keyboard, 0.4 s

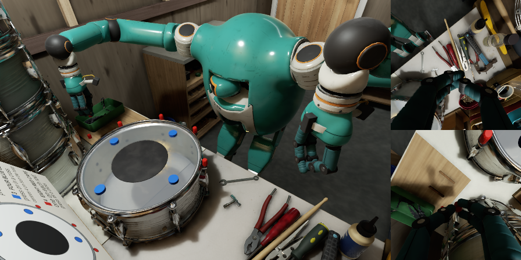R -430 430 668, 0 100 -1, 5 -1 -100, 3, tips 0 -9 145, 12 11 146, -12 11 146. L 202 349 287, 0 100 -1, 20 -1 -98, 0, tips 0 -1 139, 12 7 141, -12 0 145. Base. Camera 1378, -5 64 77, 100 7 0

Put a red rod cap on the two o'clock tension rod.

R> d18 r8 s102 q11 x3
